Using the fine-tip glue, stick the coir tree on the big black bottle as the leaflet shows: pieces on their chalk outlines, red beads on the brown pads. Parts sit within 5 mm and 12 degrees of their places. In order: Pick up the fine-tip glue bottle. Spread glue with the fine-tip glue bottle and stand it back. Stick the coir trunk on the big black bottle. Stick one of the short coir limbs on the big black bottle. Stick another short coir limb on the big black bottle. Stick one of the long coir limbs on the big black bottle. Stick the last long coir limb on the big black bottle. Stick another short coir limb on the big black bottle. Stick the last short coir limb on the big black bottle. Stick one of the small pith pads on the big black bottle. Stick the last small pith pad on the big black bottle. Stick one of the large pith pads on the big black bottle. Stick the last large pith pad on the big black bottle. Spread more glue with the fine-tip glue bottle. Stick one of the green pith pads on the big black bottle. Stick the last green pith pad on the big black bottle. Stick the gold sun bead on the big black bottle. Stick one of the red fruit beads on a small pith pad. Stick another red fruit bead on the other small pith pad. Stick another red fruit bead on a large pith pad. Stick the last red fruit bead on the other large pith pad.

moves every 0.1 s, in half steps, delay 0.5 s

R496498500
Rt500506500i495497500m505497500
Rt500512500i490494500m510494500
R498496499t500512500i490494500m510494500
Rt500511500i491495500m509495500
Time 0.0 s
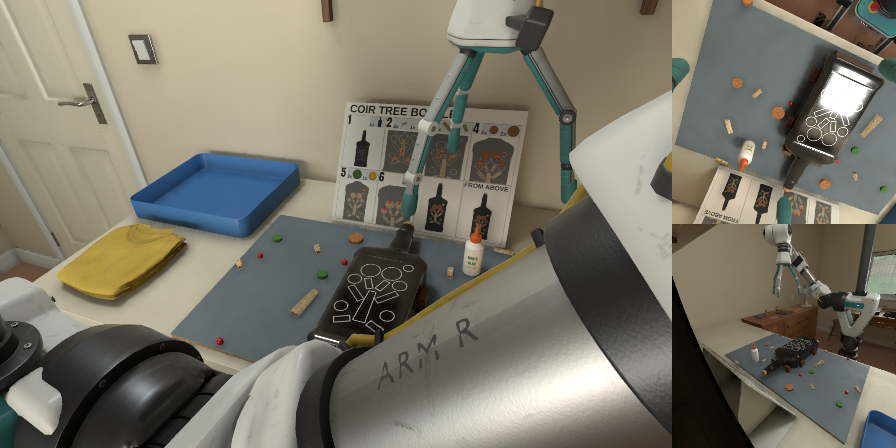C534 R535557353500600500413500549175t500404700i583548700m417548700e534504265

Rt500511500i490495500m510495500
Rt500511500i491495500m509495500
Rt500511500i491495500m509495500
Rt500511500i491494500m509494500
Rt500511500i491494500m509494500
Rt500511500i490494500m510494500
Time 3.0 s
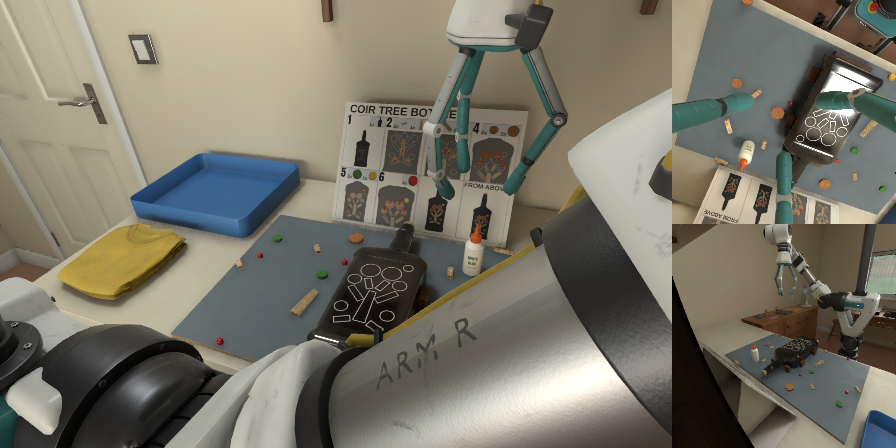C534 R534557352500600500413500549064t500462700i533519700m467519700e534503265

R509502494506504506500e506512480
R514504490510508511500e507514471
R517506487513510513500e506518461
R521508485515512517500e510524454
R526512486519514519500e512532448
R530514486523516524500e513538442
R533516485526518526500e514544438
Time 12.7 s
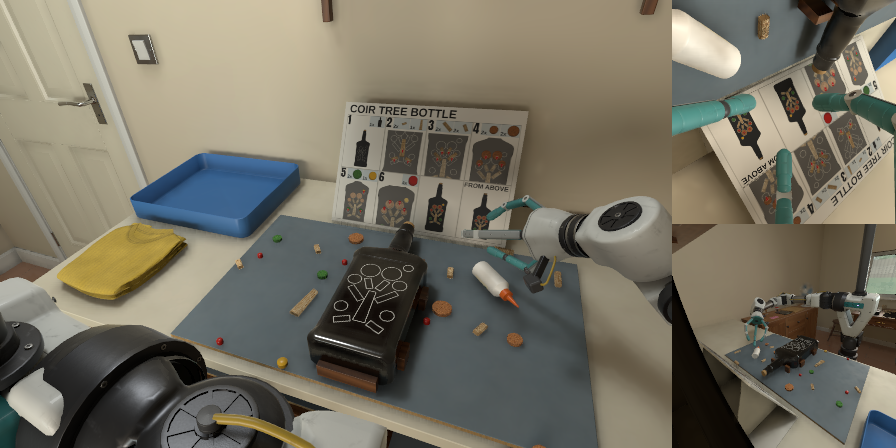C534 R561615403471558576444425535058t500465700i530518700m469518700e565576261

R504496490473412435500
R504498490472408440500
R504498490470404447500
R505500489468402454500e492466583
R506500487466402460500
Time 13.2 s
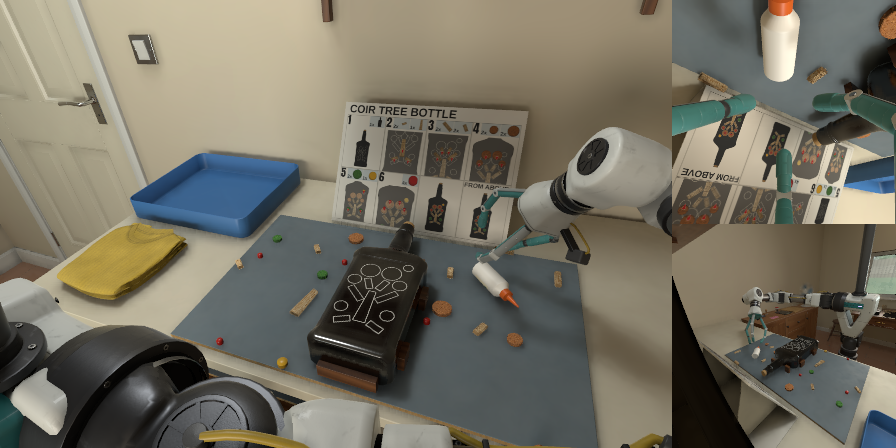C534 R563617400479583552403478497058t500465700i530518700m469518700e567570276

R506502487465404466500
R505504484468418475500
R507504485475438484500
R506502487484462492500
hold
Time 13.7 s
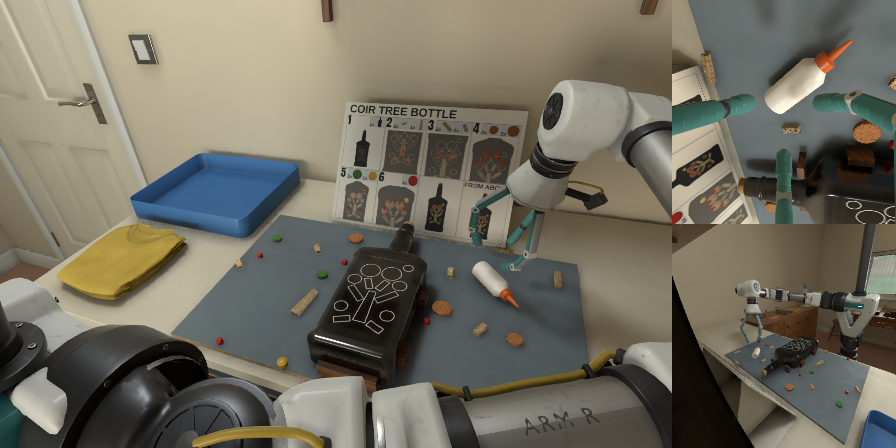C534 R566618396489596525421507440058t500465700i530518700m469518700e567564290

R498498496497494498500
hold
hold
R496516502509498501500
R498538506518496505500
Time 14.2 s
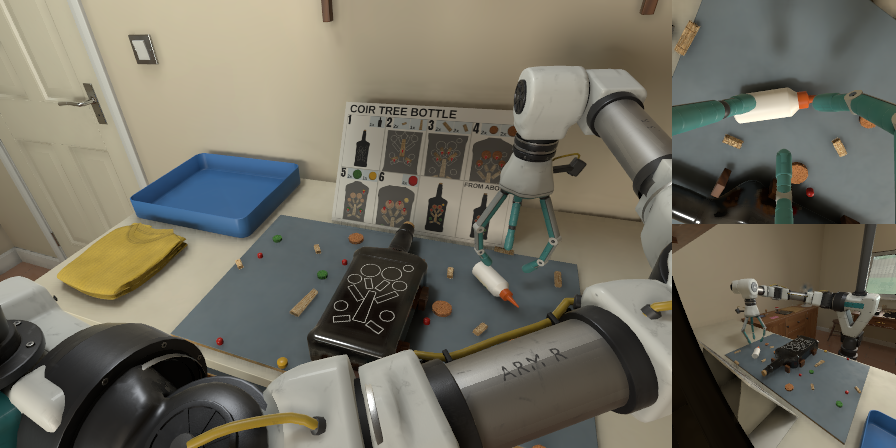C534 R568619391499600501467500406058t500465700i530518700m469518700e565560302

R498560506526492507500
R500568504528492508500
R496562502520494506500
R497550501
R497536501
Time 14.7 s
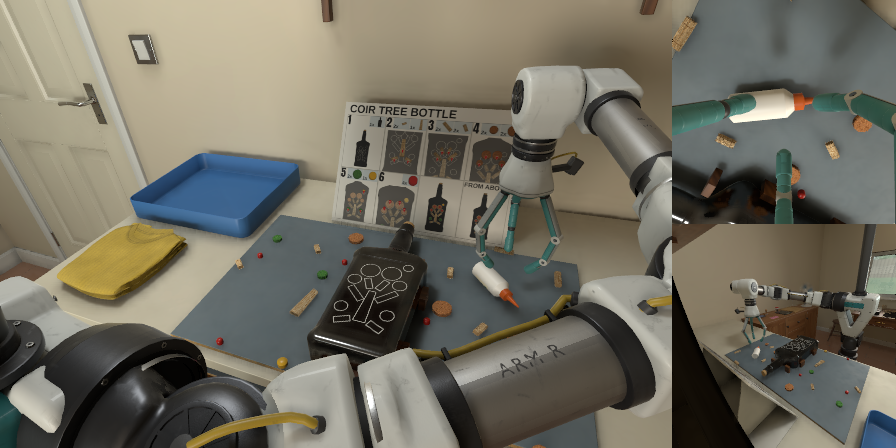C534 R568620391500600501469501405058t500465700i530518700m469518700e565560302

R497526501
R497514498
R497506498
hold
Rt500503500i498498500m503498500
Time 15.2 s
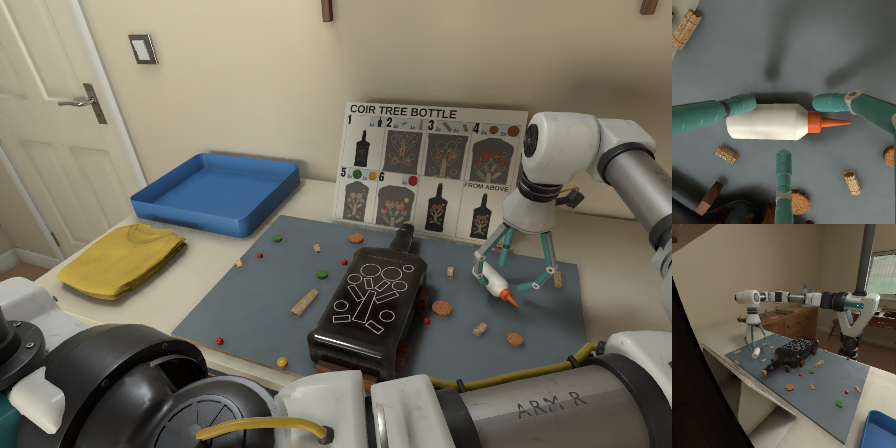C534 R568634393495599516473514405058t500465700i530518700m469518700e567569293

Rt500505500i496497500m505497500
Rt500506500i496497500
Rt500506500i495497500m505497500
Rt500506500i495498500m505497500
Rt500501500i495498500m501500500
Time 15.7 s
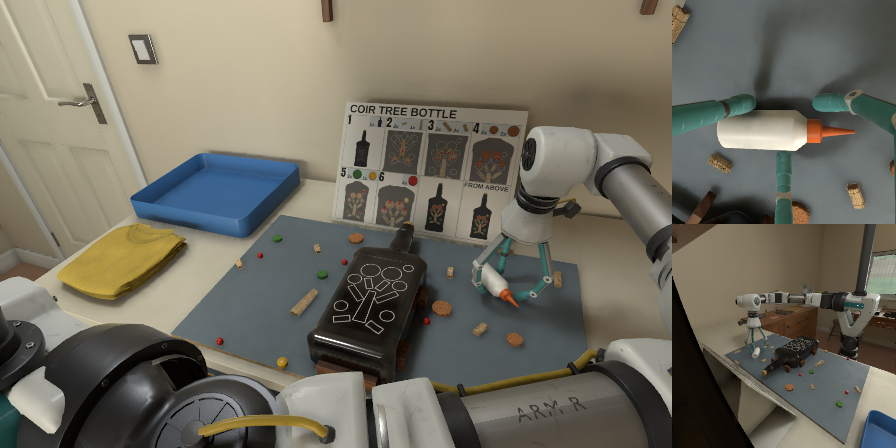C534 R568637393495599516473514405058t500465700i530518700m469518700e567570292

Ri495497500
Ri496497500
Ri496497500
Ri495497500
Rt500505498i495498498m506496498
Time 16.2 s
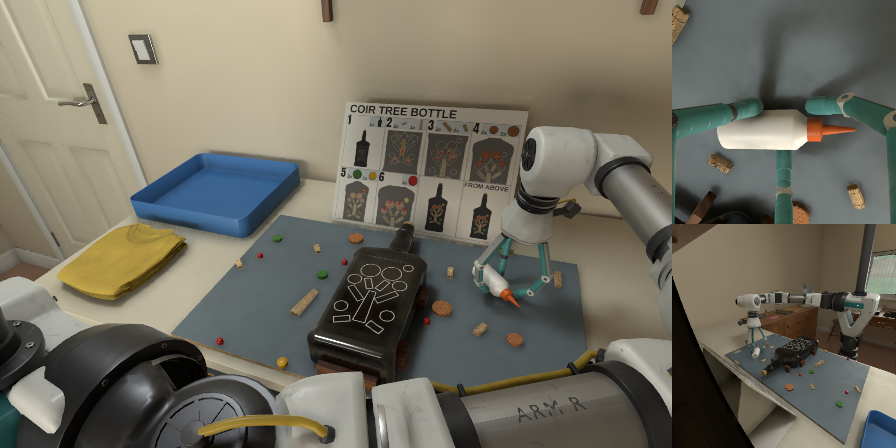C534 R568637393495598516473514405044t500472700i524514700m475515700e567570292

Rt500506499i495498498m508495498
Rm507496498
Rm507496498
Rt500504499i494498498m508495498
Ri493498498m509495498
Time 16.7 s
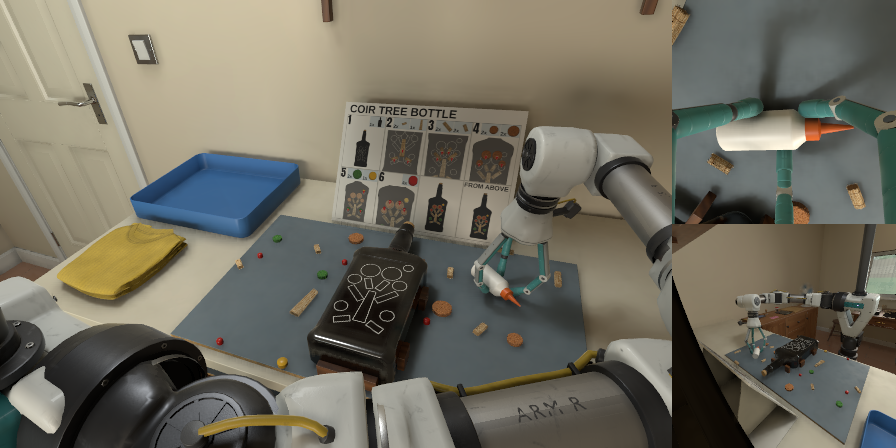C534 R568637393495598516473514405040t500472700i518510700m474516700e567570292

hold
Rt500504499m509494498
Rm510494498
Ri493498498m510494497
Rt500504499
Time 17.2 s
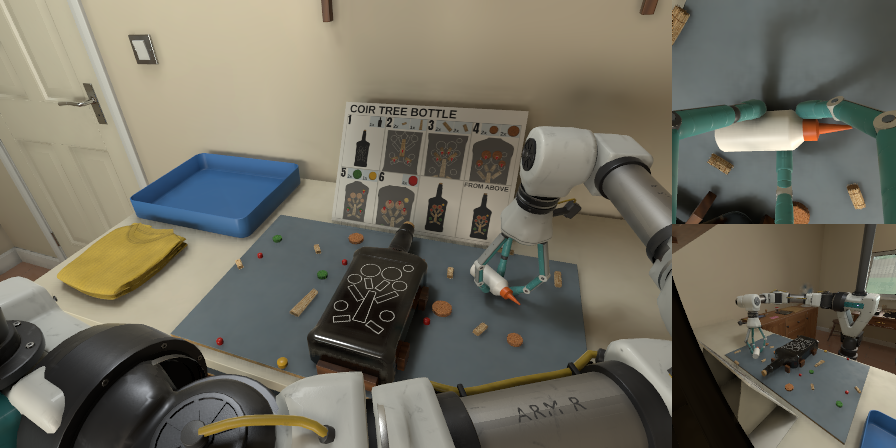C534 R568637393495598516473514405036t500475699i517509699m475515700e567570292

Ri492499498m511494497
Rt500505499
hold
Ri491499498m511493497
hold
hold
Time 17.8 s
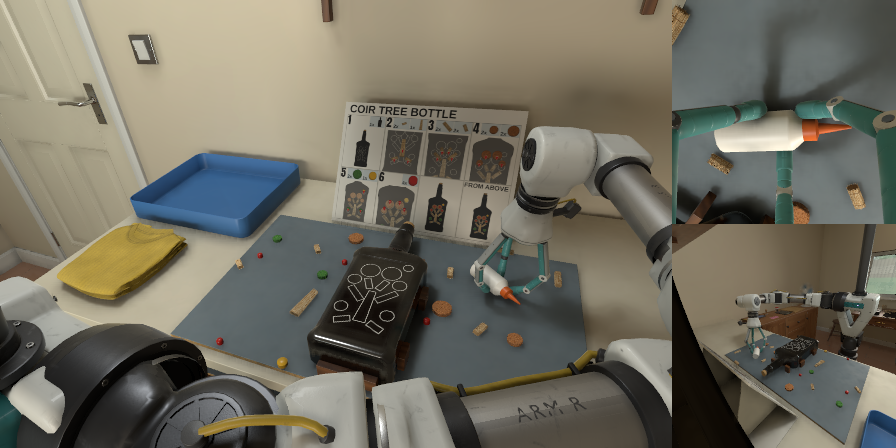C534 R568637393495598516473514405035t500476699i517509699m475515699e567570292

R497480501t500505498i490499497
R497460501498500499500e498484506
R496432502490500496500m512493497e494466527
R493416503478500493500
R491414506475500491500
R492430505475500491500
R494456501483500494500
R498476499
Ri491500498m513494496
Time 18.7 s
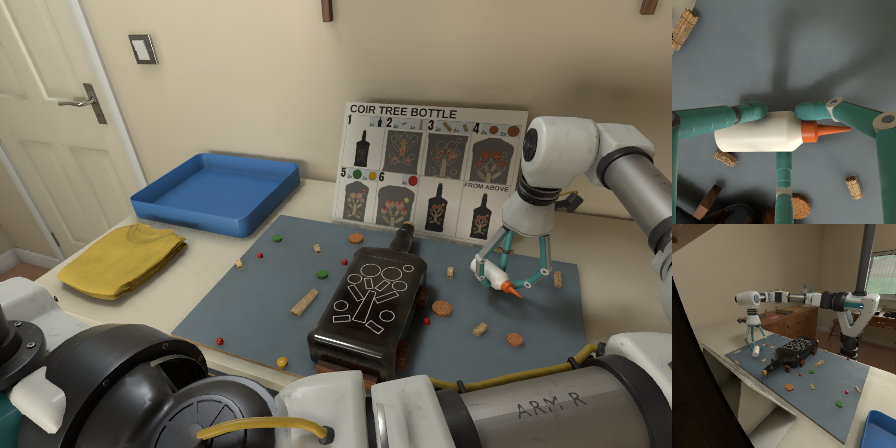C534 R568630393496599514473512405034t500477698i516508698m474515700e567565296

hold
hold
Ri491501498
R485494493503498502500t500503500
R466486483512494508500
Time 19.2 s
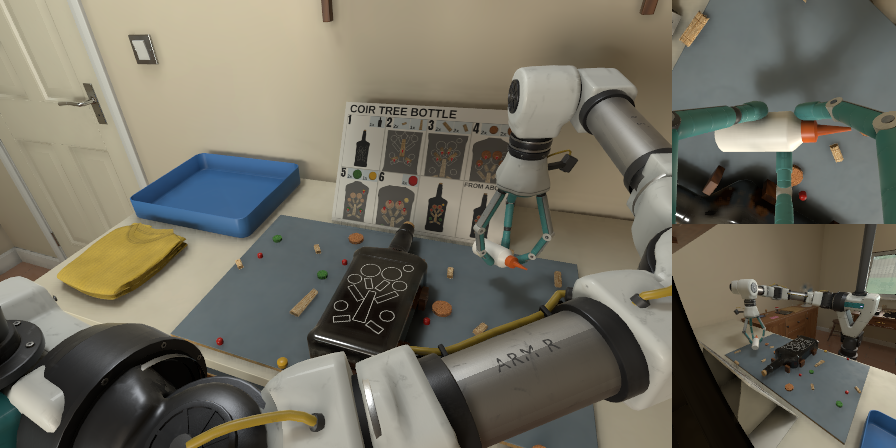C534 R568619393500600500473500404034t500477698i516508698m474515700e564559305

R437476465526486519500
R407466445542476531500
R385464427560466543500
R372464418578460549500
R368466413593458552500i491500498
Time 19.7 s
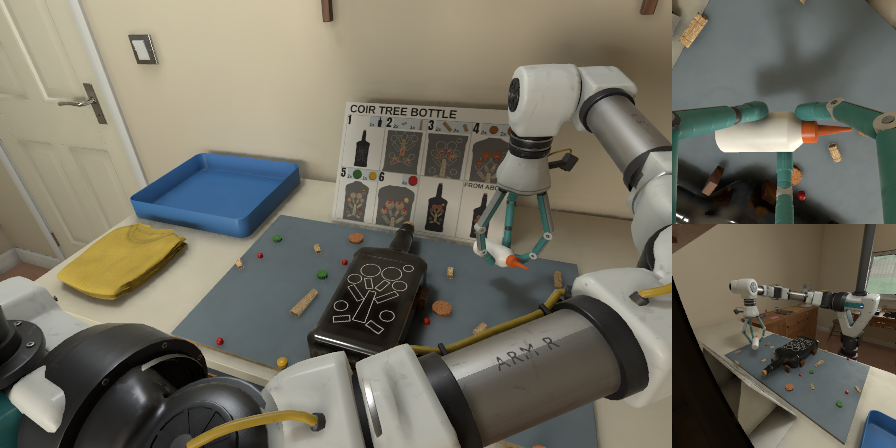C534 R567619393500600501474501404034t500477698i516509698m474515699e565560303

R367466415599460549500
R371470420600466545500
R377474429592474537500e414510315
R383482437586482533500m513494497e416508349
R387490442574488526500
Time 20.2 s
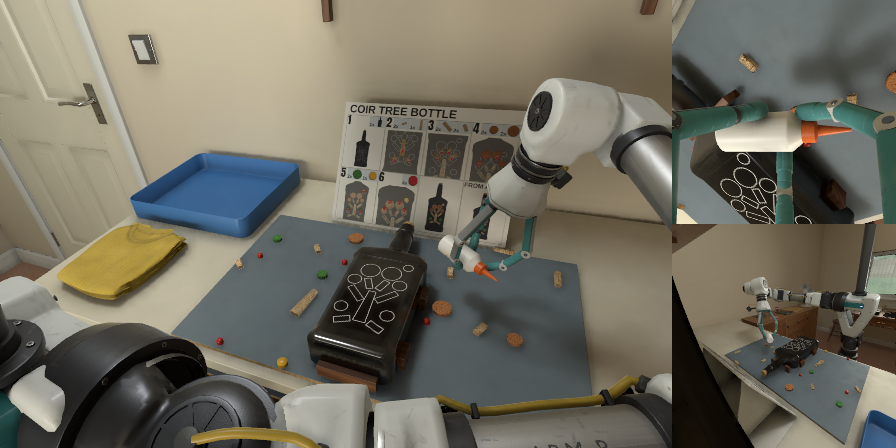C534 R544613383471589535490533406034t500477699i516509698m475516699e566571265

R391496445561494523500
R410508455541498514500
R435516468
R463516484
R481508493
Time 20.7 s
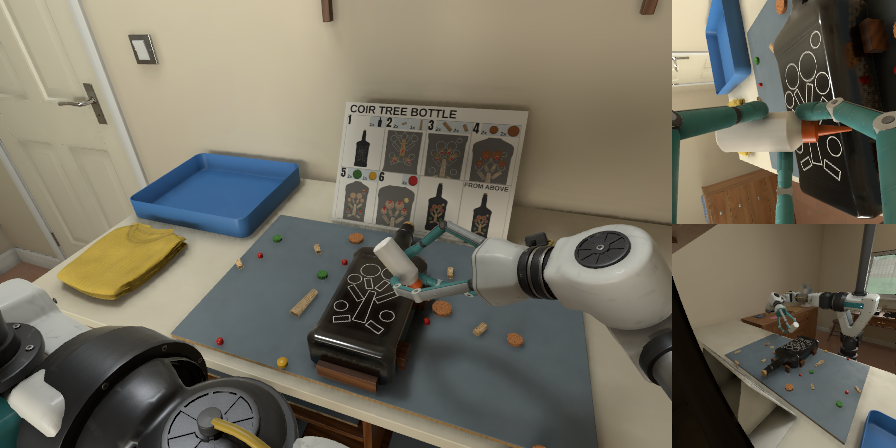C534 R518605370441544567493580441034t500477699i516509699m475516699e553575232

R492502497500498500500
hold
hold
hold
R497510498
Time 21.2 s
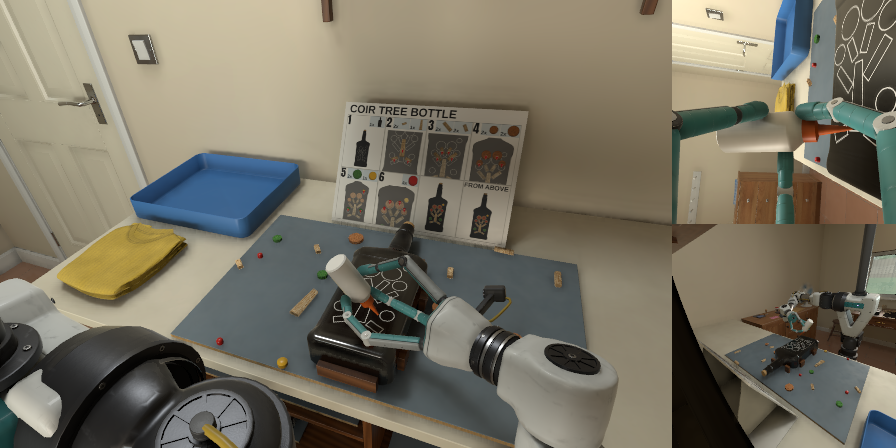C534 R500605362436517575485593466034t500478699i516509699m475516699e543577219

R498522496
R498528496
R498524496
R497514498
R496506500
